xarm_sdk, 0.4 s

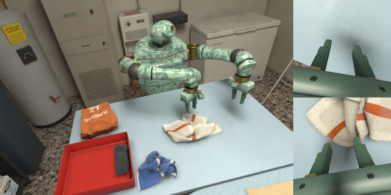R 566 61 896, 3 1 -100, 43 -90 1, 41. L 626 294 944, 1 1 -100, -93 -36 -1, 40. Base. Camera 1304 -243 1584, -80 7 -60, 18 98 -12
right.set_servo_cartesian([566.4, 60.6, 895.9, 179.7, -1.8, 25.3])
right.set_gripper_position(314)
left.set_servo_cartesian([626.1, 294.1, 944.0, -179.2, 0.1, -69.0])
left.set_gripper_position(307)
base.move(0.0, 0.0, 0.0)

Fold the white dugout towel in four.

right.set_servo_cartesian([592.8, 100.6, 866.4, 180.2, -0.6, 15.6])
left.set_servo_cartesian([625.2, 306.0, 942.4, -179.4, 0.8, -70.5])
base.move(0.0, 0.1, 0.0)
